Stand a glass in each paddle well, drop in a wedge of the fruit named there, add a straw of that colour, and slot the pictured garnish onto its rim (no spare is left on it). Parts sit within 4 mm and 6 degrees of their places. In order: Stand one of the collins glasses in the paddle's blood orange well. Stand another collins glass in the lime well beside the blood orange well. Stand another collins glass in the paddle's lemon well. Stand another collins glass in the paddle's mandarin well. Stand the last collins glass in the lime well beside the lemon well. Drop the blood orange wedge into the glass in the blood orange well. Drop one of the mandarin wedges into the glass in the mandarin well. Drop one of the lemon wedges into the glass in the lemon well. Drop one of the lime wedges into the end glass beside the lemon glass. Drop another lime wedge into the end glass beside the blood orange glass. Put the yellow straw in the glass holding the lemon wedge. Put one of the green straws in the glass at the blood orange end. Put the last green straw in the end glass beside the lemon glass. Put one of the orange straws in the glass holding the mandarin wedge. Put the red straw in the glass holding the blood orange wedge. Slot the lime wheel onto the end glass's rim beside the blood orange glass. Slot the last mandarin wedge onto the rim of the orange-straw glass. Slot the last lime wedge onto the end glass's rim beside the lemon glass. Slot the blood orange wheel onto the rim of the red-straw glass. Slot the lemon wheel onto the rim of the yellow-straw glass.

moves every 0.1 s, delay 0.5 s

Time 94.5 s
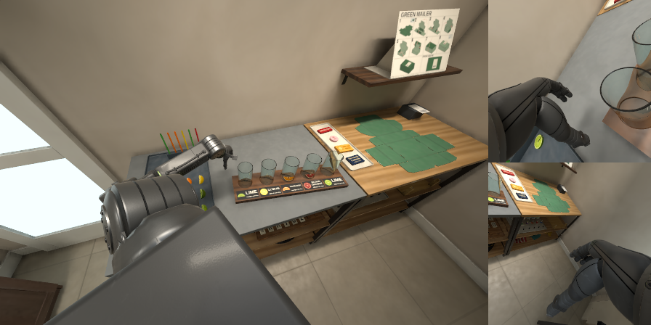C549 R631569210500600500576500565081t513490603i518589604m503590605r489590602l476588586e574518132 L480644380501600501485501401068t513501604i520421606m506421605r492466555l482467550e422601303 E550548

L469538498500488501500
L483527498500493501500
hold
hold
hold
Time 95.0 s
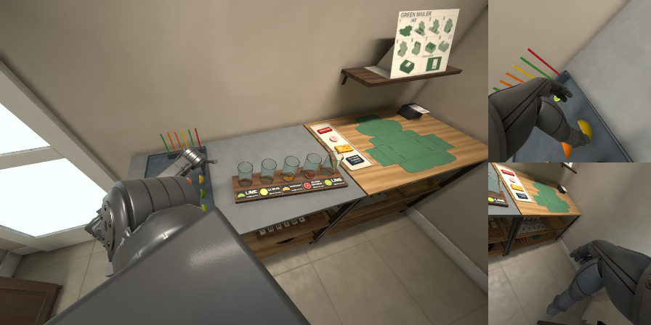C549 R631569210500600500576500565081t513490603i518589604m503590605r489590602l476588586e574518132 L450656379501600502526502403068t513501604i520421606m506421605r492466555l482467550e420606289 E550548

hold
hold
L500510500
L500519500
L500525500
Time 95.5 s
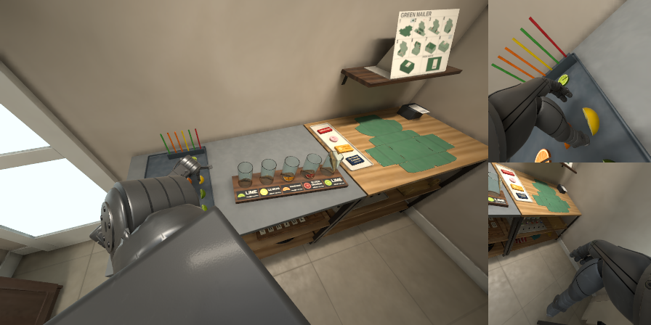C549 R631569210500600500576500565081t513490603i518589604m503590605r489590602l476588586e574518132 L442666379500600502536502407068t513501604i520421606m506421605r492466555l482467550e423609287 E550548

L500526500t500497500i500502500m500503500
L500523499t500491500i500508500m500508500
L500520499t500488500i500511500m500512500
L500513499t500488500i500511500m500512500
Lt500489500i500510500m500510500
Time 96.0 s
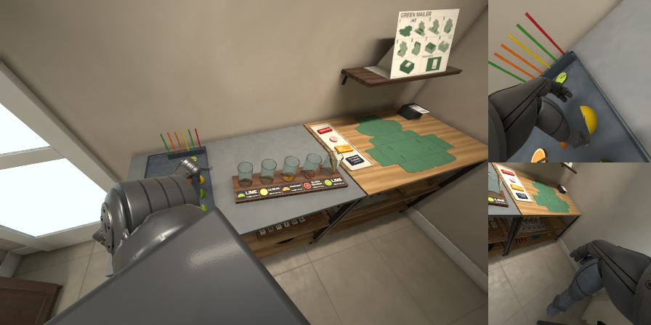C549 R631569210500600500576500565081t513490603i518589604m503590605r489590602l476588586e574518132 L443670379500600502537502407068t513501604i520421606m506421605r492466555l482467550e424610287 E550548

Lt500497500i499501500m500500499r500500499l500500499
Lm500497500r500500498l501500498
L499503500
Lt501496500i500504500m500501500r500500498l501500498
Lr500500498
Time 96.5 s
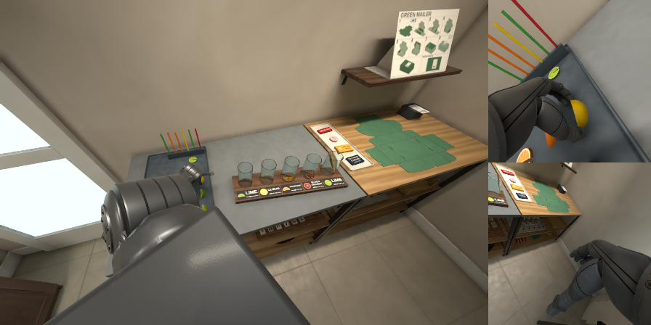C549 R631569210500600500576500565081t513490603i518589604m503590605r489590602l476588586e574518132 L443677379500600502537502407047t513491605i520431606m505433605r492466555l482467550e427613287 E550548

L499501500l500500498
L499498500r500499499l500499499
L499492500t501495500r500499499l500499499
L499483500
L501472500e488491500
L503462500500501500500e484487501
L512449500500505500500
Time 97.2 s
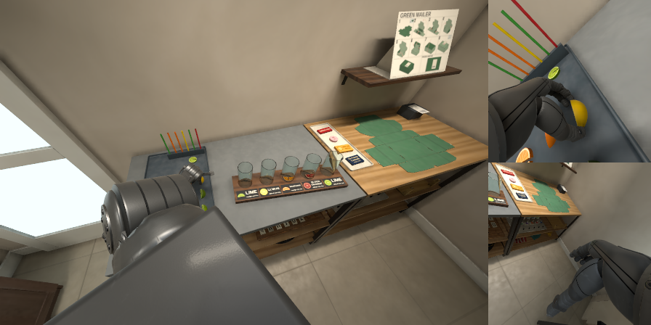C548 R631569211500600500576500565081t513490603i518589604m503590605r489590602l476588586e574518132 L443677379500600502536502407046t512490604i520430606m505434605r492467552l483467547e427613288 E550548

L523440499500510500500
L537437499500516500500
L551440499499522500500
L563447499499527500500e491480528
L571455498499531500500e496481534
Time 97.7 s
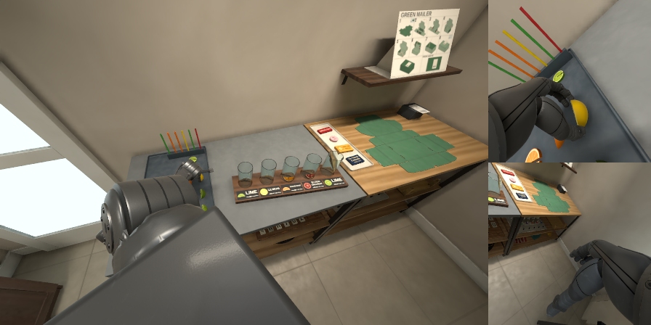C549 R631569210500600500576500565081t513490603i518589604m503590605r489590602l476588586e574518132 L443670379499600502536502407045t513490605i520430606m505434605r492466551l482466546e424610287 E550548

L576463498499533500500e501481540
L580469498500535499500
L582474498500536499500
L583478498500536499500
L583481498499536499500
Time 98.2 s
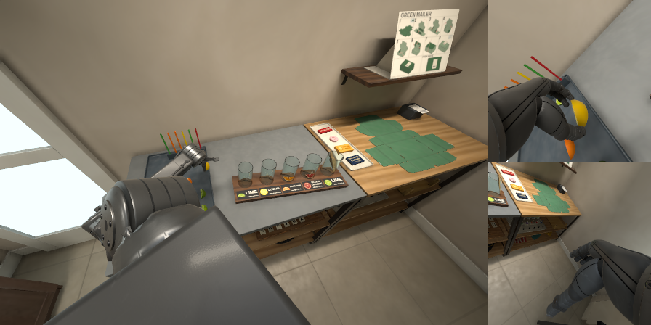C549 R631569210500600500576500565081t513490603i518589604m503590605r489590602l476588586e574518132 L457648379500600502516502401045t513490605i520430606m505434605r492466551l482466546e419603292 E550548

L582483499499536500500
L580487499500536499500
L577491499500535499500
L570499499500532499500
L562506499500528499500
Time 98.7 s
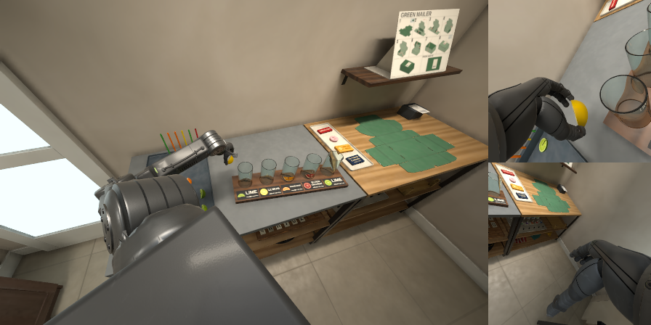C549 R631569210500600500576500565081t513490603i518589604m503590605r489590602l476588586e574518132 L488636378500600502471502404045t513490605i520430606m506434605r492466551l482466546e422597309 E550548

L548514499500521499500
L533520499500514499500
L518517499501508499500
hold
hold
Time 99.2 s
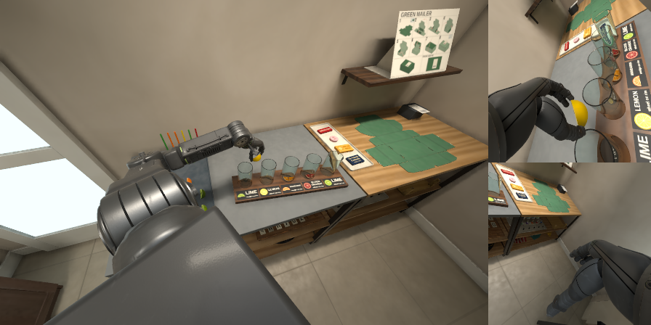C549 R631569210500600500576500565081t513490603i518589604m503590605r489590602l476588586e574518132 L518632378500600500431500427045t513490605i520430606m506434605r492466551l482466546e436593326 E550548

L500501500
L500500500500500499500
hold
hold
L499503500t501497500
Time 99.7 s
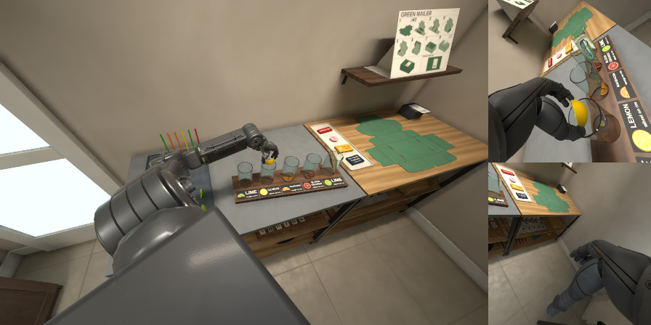C549 R631569210500600500576500565081t513490603i518589604m503590605r489590602l476588586e573518131 L531638378500600500418500442045t513490605i520430606m506434605r492466551l482466546e446597329 E550548

L498507499t500499500i500501500
L498508499t500501500i500499500m500499500
L499507499t500501500i500498500m500498500
L499505499t500502500i500498500m500497500
L499502499t500504500i500496500m500493500r500500501l500500501
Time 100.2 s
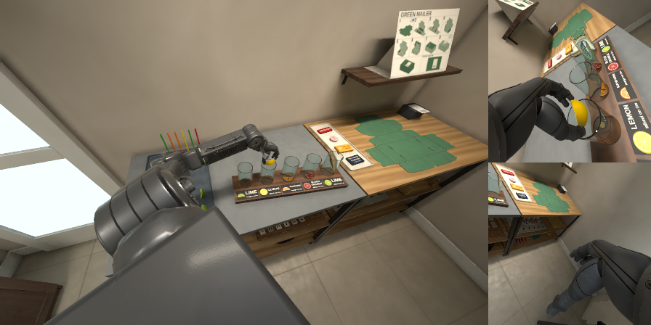C549 R631569210500600500576500565081t513490603i518589604m503590605r489590602l476588586e573518132 L532638378501600500418501442045t513490605i520430606m506434605r492466551l482466546e446597329 E550548

L499495499t500508500i500493500m500490500r500500502
L498486499500499500500i500495500r500501502l500501502
L492471496500496500500r500500502l500501502
L482462491500492500500t500501500i499501500m500499501l500501502
L464467480500483500500r500500502
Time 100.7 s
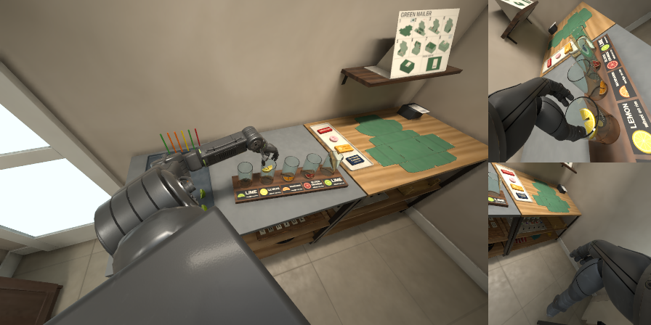C549 R631569210500600500576500565081t513490603i518589604m503590605r489590602l476588586e573518132 L532641378501600500418501442048t513491605i520428606m506432605r492466551l482466546e446598329 E550548

L447480470500475500500m500501500e450485479
L434497462500469500500e445494463
L428510459500465500500
L426518459500464501500
L425524460500463501500
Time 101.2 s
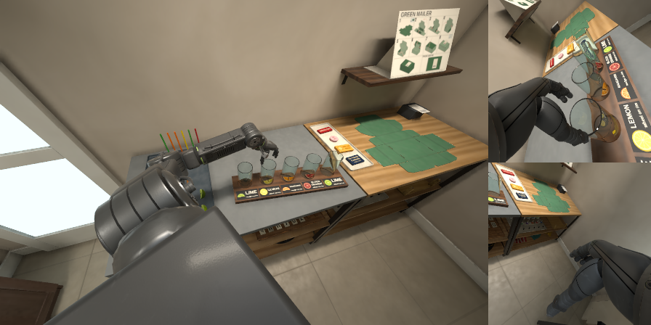C549 R631569210500600500576500565081t513490603i518589604m503590605r489590602l476588586e573518131 L530635377501600500420501440063t513498605i520423606m506423605r492466554l482467549e443596329 E550548

L425527460500463501500
L424529460500463501500
L424531460500463501500
L425533460500464502500e485505413
L428536461500466502500e492501417
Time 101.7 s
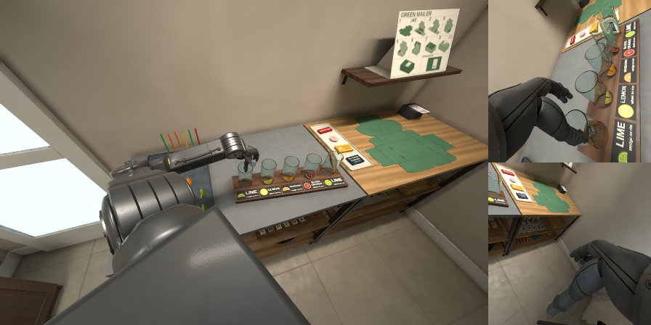C549 R631569210500600500576500565081t513490603i518589604m503590605r489590602l476588586e574518132 L507633364502600501449502414062t513498605i520424606m506424605r492466555l482468550e425594315 E550548

L433539463500468502500e498499424
L440542467500471501500e505500433
L449544472500475501500e510502445
L463543479500482501500e512505461
L476538486500488501500e512507476
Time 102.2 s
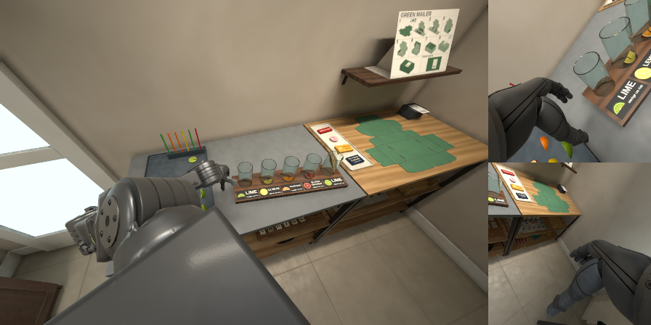C549 R631569211500600500576500565081t513490603i518589604m503590605r489590602l476588586e574518132 L479644349502600501494501400062t513498605i520424606m506424605r492466555l482468550e414601283 E550548

L487527492
hold
hold
hold
hold
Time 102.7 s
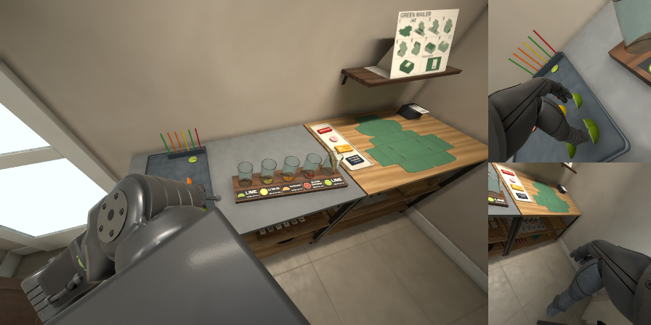C548 R631569211500600500576500565081t513490603i518589604m503590605r489590602l476588586e574518132 L457659337500600502531502405062t513498605i520424606m506424605r492466555l482468550e415601258 E550548

hold
hold
hold
L500500502
hold
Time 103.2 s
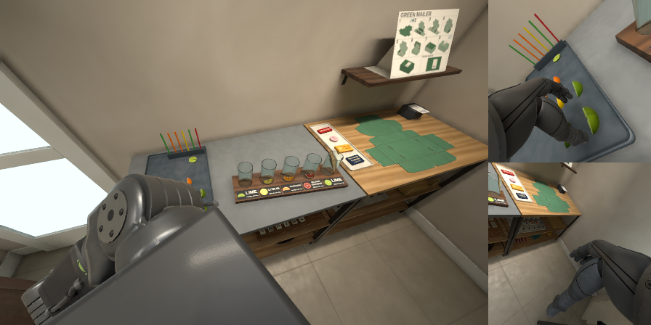C548 R631569211500600500576500565081t513490603i518589604m503590605r489590602l476588586e574518132 L454666335500600502536502407062t513498605i520424606m506424605r492466555l482468550e417602255 E550548

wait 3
L500510500
L500519500
L500526500500499500500
L500526501t500499500m500503500
L500524501t500493500i500506500m500509500
L500520500t500489499i500510499m500512500
